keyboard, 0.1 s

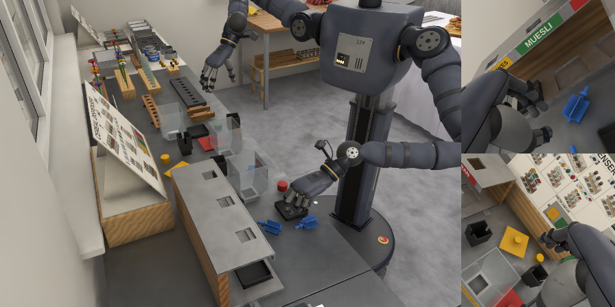R -58 514 1214, 0 100 0, -73 0 -69, 96, tips 15 -12 123, 21 106 124, 4 106 125, -13 107 122, -28 104 102. L 152 720 766, -29 95 -13, 87 32 38, 18, tips 15 -30 125, 24 -64 126, 7 -63 125, -10 -40 64, -22 -40 58. Base. Camera 819, -3 56 83, 100 5 0

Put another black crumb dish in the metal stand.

L> d10 w25
